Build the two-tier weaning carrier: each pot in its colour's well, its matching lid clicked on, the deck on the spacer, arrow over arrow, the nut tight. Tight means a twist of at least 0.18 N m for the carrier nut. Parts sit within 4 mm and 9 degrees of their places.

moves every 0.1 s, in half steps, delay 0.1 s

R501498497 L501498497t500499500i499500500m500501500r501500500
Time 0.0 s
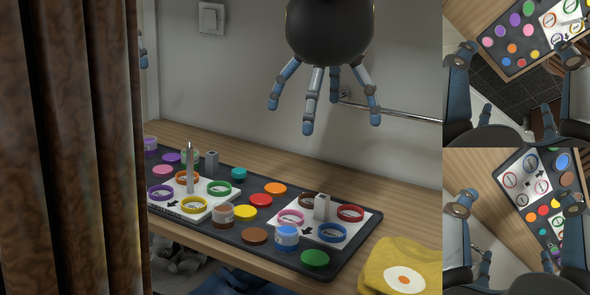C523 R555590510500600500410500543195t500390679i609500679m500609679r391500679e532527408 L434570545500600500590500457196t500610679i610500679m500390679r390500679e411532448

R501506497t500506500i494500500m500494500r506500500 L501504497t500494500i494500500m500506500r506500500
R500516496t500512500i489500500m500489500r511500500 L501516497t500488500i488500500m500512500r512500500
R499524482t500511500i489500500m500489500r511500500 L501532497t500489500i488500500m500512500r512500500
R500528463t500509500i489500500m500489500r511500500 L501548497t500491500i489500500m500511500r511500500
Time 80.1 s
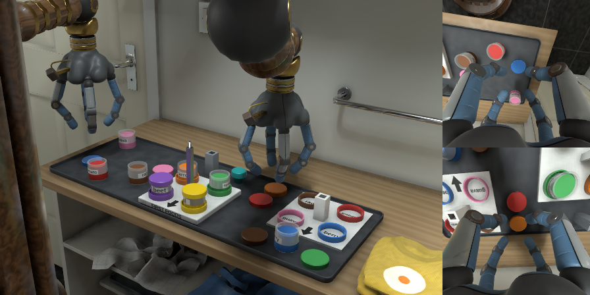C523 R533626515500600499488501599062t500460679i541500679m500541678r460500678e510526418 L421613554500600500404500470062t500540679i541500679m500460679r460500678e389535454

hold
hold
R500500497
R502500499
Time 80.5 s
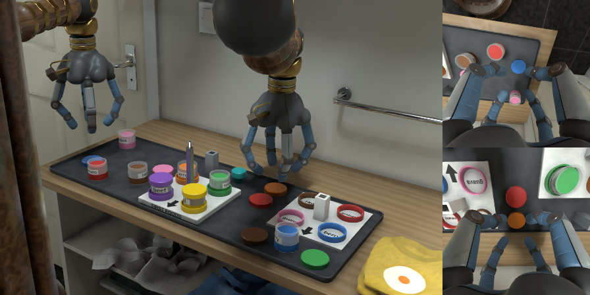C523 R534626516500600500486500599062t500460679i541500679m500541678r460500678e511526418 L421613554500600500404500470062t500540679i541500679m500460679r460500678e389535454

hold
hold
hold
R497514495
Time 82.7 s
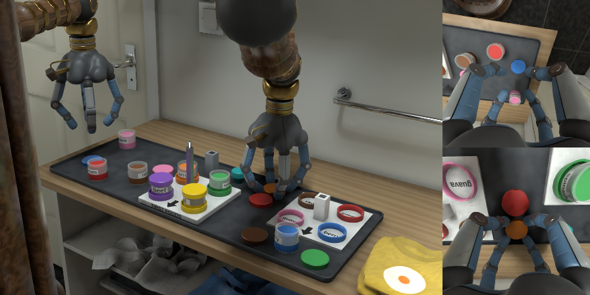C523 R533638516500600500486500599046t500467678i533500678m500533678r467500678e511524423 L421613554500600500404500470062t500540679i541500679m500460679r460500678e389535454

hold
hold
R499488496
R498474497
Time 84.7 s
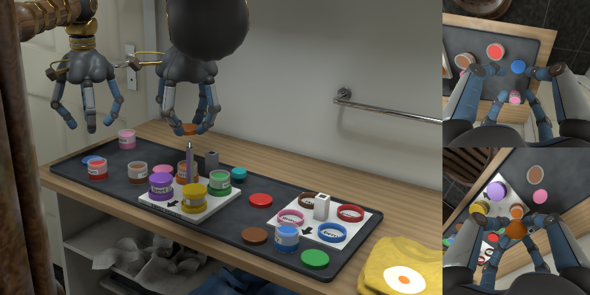C523 R482607523501600499558500582045t500468678i533500678m500533678r468500678e495528420 L421613554500600500404500470062t500540679i541500679m500460679r460500678e390535454

R502522496
R502506496
hold
hold
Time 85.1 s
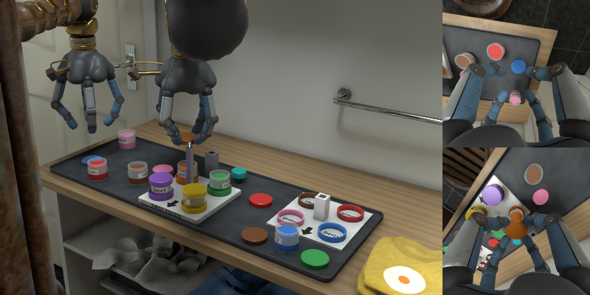C523 R483609523500600500559500581045t500468678i533500678m500533678r468500678e495528420 L421613554500600500404500470062t500540679i541500679m500460679r460500678e389535454

hold
R503516493506500501500
R503534490511500502500
R504548488517500503500
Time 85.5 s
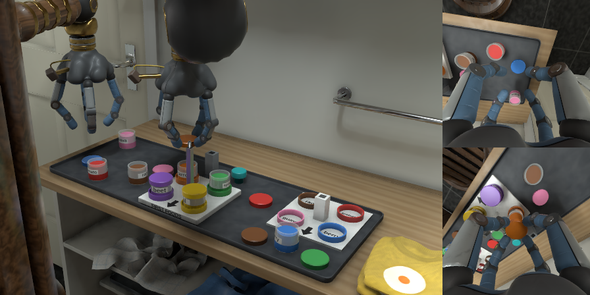C523 R483613523500600504559497581045t500468678i533500678m500533678r468500678e495529416 L421613554500600500404500470062t500540679i541500679m500460679r460500678e390535454

R504554488517500503500
R502546489511500502500i490500496m499490496r509499496
R499530496
R499514506
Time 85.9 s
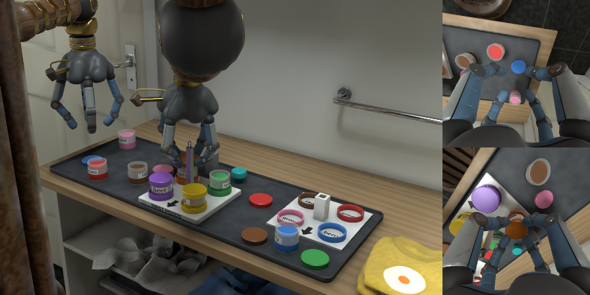C523 R483623522498599512559492580045t500468678i533500678m500533678r468499678e494531412 L421613554500600500404500470062t500540679i541500679m500460679r460500678e390535454

R498506514500500500500
R498506514489500498500
R499506506478500496500
R501500502483500497500
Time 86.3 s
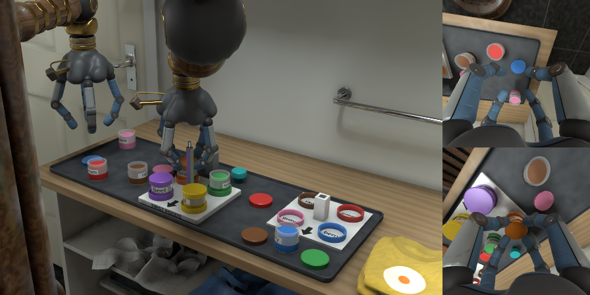C523 R483625524500600502559499581045t500467678i533500678m499532678r467499678e495527421 L421613554500600500404500470062t500540679i541500679m500460679r460500678e390535455

hold
hold
hold
R503500493t500511495i484500492m500485493r516501493
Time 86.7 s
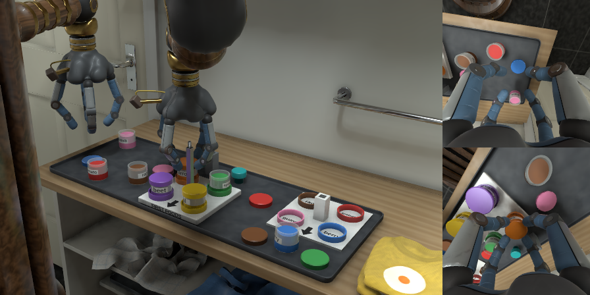C523 R483625524500600501559499581045t500467678i533500678m499532678r467499678e495526423 L421613554500600500404500470062t500540679i541500679m500460679r460500678e389535454

R500504490t500516493i477499488m501478489r523501489
R500506493i476499488r524501488
R501508494t500516493m500477489
R501512494
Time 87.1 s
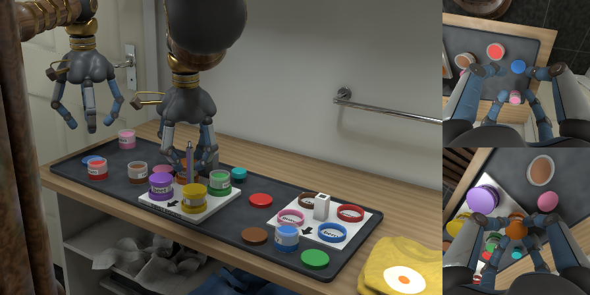C523 R483625523500600501559499581044t500468678i532499677m500532677r468499677e495527423 L421613554500600500404500470062t500540679i541500679m500460679r460500678e390535454

R501514494r523500489
hold
R501512494
hold
hold
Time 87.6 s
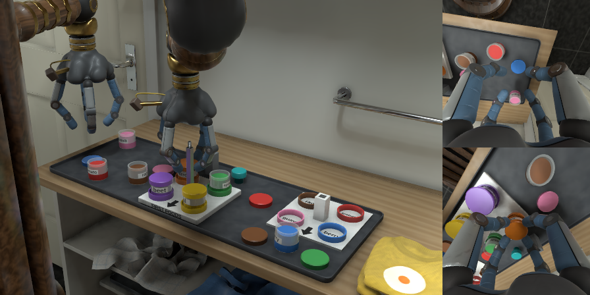C523 R483626523500600501559499581044t500468678i532499677m500532677r468499677e495526423 L421613554500600500404500470062t500540679i541500679m500460679r460500678e390535455

R501504494
R501498494t500512494i482500492m500483492r518500492
R501498494t500504499i494500498m500494498r506500498
Rt500499500i501500500m500501500r499500500
Rt500499500
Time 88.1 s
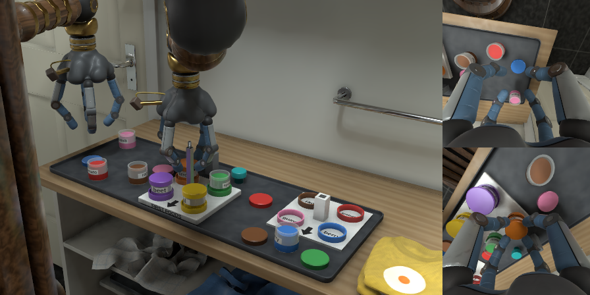C523 R483625523500600501559499581045t500467678i533499678m500533678r468499678e495527422 L421613554500600500404500470062t500540679i541500679m500460679r460500678e390535454

Rt500498500i501500500m500501500r499500500
Rt500498500i502500500m500502500r498500500
Rt500496500i503500500m500503500r496500500
Ri503500499m500503499
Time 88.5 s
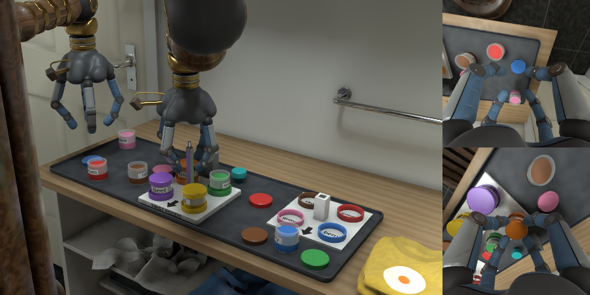C523 R483625523500600501559499581050t500465678i535499678m500535678r465499678e495527422 L421613554500600500404500470062t500540679i541500679m500460679r460500678e389535454

Ri503500500m500502500
Rt500498500m500502500r498500500
Ri502500501m500502501r498501501
Rt500498500i502500501m500503501r498501501
R500498497
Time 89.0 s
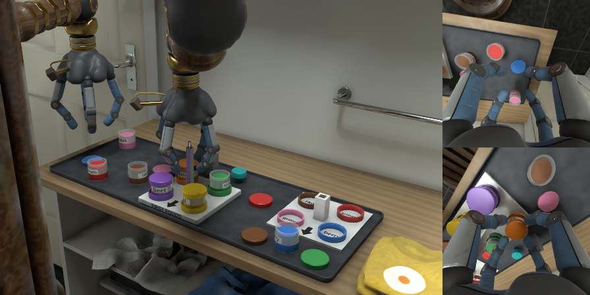C523 R483626523500600501559499581060t500460678i539499679m500539678r461500679e495527422 L421613554500600500404500470062t500540679i541500679m500460679r460500678e389535454

hold
Rr499500500
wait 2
R500484497
R500468497i501501500r499500500
R502452496498498501500
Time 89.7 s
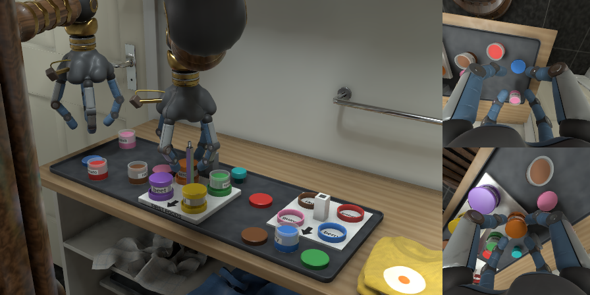C523 R483622523500600501559499581060t500460678i540500679m500540678r460500679e495527421 L421613554500600500404500470062t500540679i541500679m500460679r460500678e389535454

R502434496498494501500
R504416495500490500500i501500500
R506408488499488498500
R522416469499486498500
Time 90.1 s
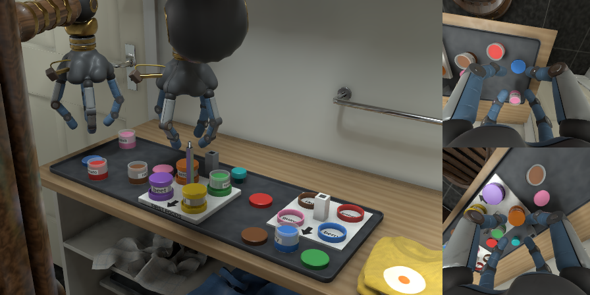C523 R484602521500600501552499586060t500460678i541500679m500540678r459500679e495529417 L421613554500600500404500470062t500540679i541500679m500460679r460500678e390535454

R541434451499484498500t500499501
R553466433497484500500
R561496423497486500500
R564518421497486500500
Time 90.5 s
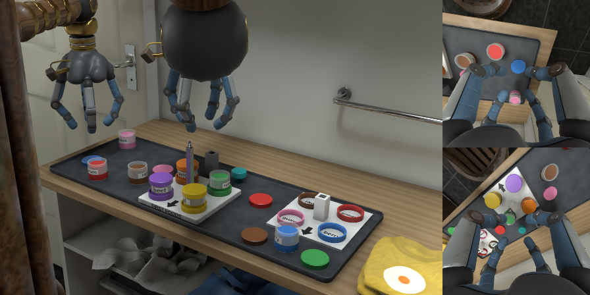C523 R494596509500600501543499590061t500459679i541500679m500540678r459500679e494533404 L421613554500600500404500470062t500540679i541500679m500460679r460500678e390535454

R564526421497486500500
R562528422499486498500
R562530422499486498500
R562530422499486498500
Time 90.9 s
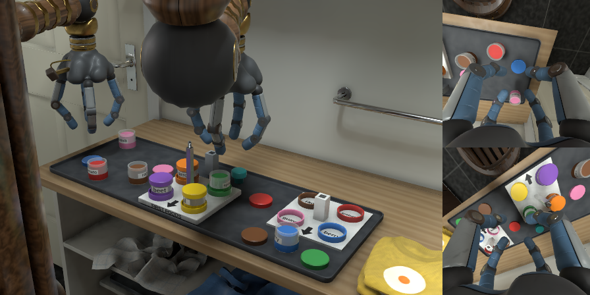C523 R508602492499600500532500595061t500459679i541500679m500540678r459500679e490535389 L421613554500600500404500470062t500540679i541500679m500460679r460500678e390535455

R562528424499486498500
R561528423499486498500
R563530423499486498500
R563530423499486498500
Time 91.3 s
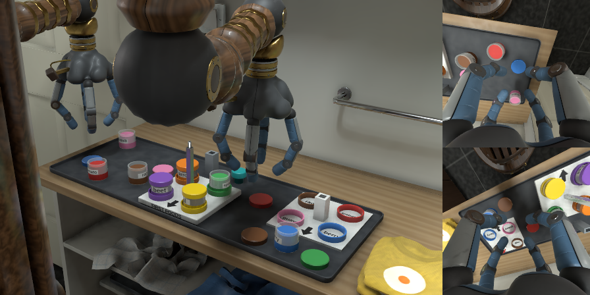C523 R522609475499600500521500598061t500459679i541500679m500540678r459500679e485535378 L421613554500600500404500470062t500540679i541500679m500460679r460500678e390535455

R562528424500486500500
R559528424500486500500
R559530424500486497500
R558536427500486497500
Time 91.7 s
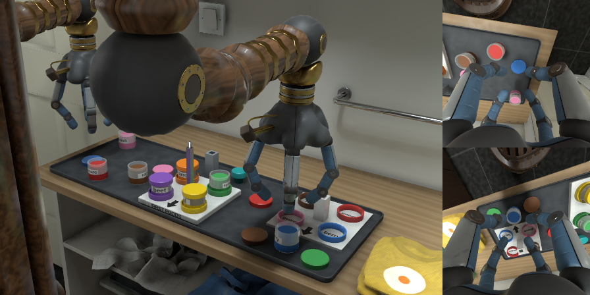C523 R536616459499600501510500600061t500459679i541500679m500540678r459500679e481535371 L421613554500600500404500470062t500540679i541500679m500460679r460500678e390535455

R551542434499488498500
R533542457499490498500
R515536480499494498500
R503520493
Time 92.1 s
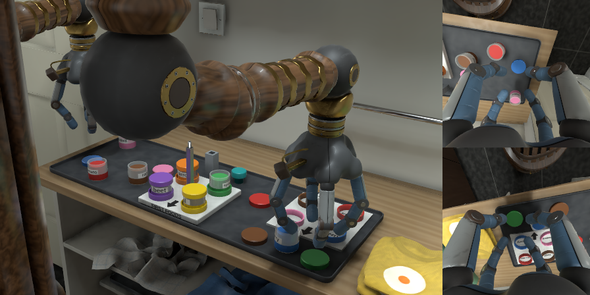C523 R544626449499600500502500600061t500459679i541500679m500540678r459500679e480535369 L421613554500600500404500470062t500540679i541500679m500460679r460500678e390535455

hold
R499500498
hold
R499498498500498500500
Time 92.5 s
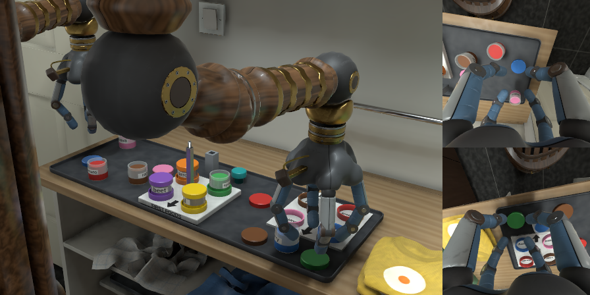C523 R544626449500600500502500600061t500459679i541500679m500540678r459500679e480535369 L421613554500600500404500470062t500540679i541500679m500460679r460500678e390535455

hold
hold
hold
R502516499
R504530499
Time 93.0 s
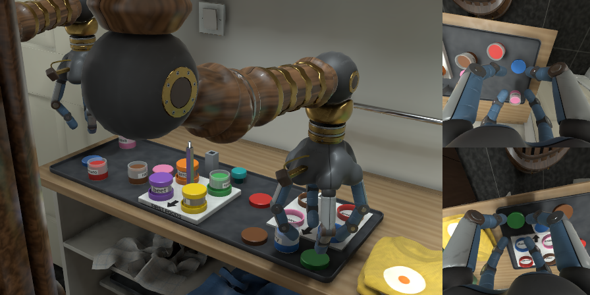C523 R544626449500600500501500600061t500459679i541500679m500540678r459500679e481535369 L421613554500600500404500470062t500540679i541500679m500460679r460500678e390535455

R503534498
R502534499
R499530498
R499522498
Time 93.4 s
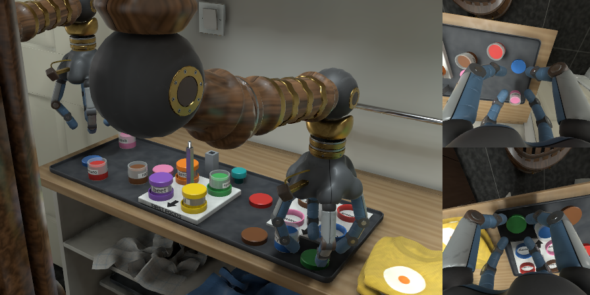C523 R545634449500600500501500600061t500459679i541500679m500540678r459500679e482535371 L421613554500600500404500470062t500540679i541500679m500460679r460500678e390535455

R499516498
R500512500
hold
R500502500
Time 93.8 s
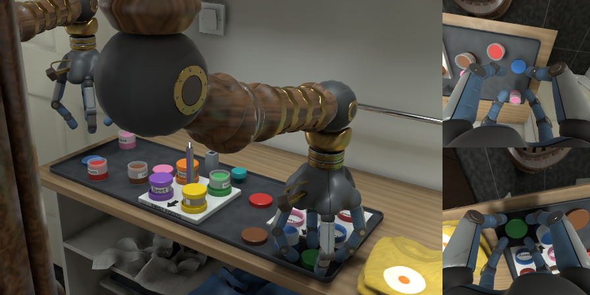C523 R545638449500600499501501600062t500459679i541500679m500540678r459500679e483535372 L421613554500600500404500470062t500540679i541500679m500460679r460500678e390535455

hold
hold
Rt500507499i495500500m500496500r505500500
Rt500512499i489500500m500490500r511500500
Rt500503499i496500499m500497499r503500499
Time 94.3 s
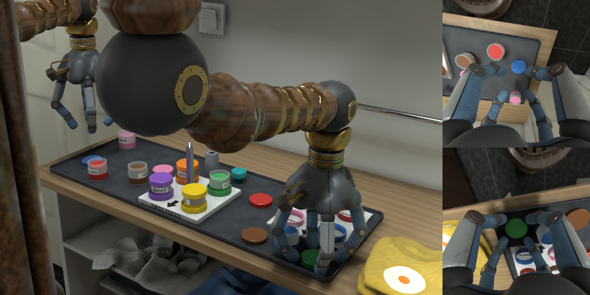C523 R545638449500600499501501600052t500465679i538500679m500537679r462499679e483535372 L421613554500600500404500470062t500540679i541500679m500460679r460500678e390535455

Rt500505498i491500497m500492497r509501497
Rt500507497i488500495m501489495r511500495
hold
hold
